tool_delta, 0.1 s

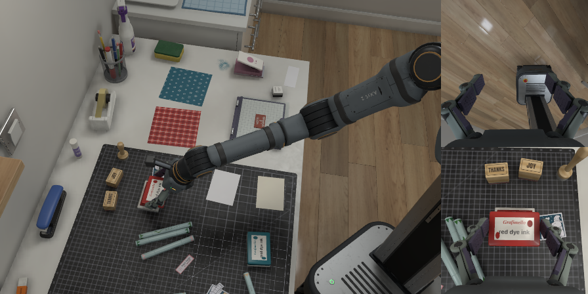R -145 1140 634, -57 82 10, 17 0 99, 91. L 369 1153 69, 0 100 0, -59 0 81, 106. Camera 1192, 3 82 57, 100 -4 0

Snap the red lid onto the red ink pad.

R505500520500500500490 L500500500500500500500
